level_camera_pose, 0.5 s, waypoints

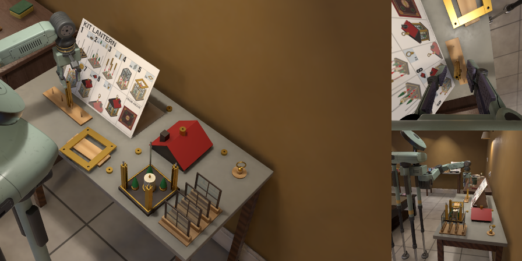R -356 1310 1356, 0 100 -1, -86 0 -51, 44. Base. Camera 1504, 6 75 65, 100 -8 0
R411828589500600499414500449044 B500500500

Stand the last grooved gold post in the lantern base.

R405833599500600500412500452044
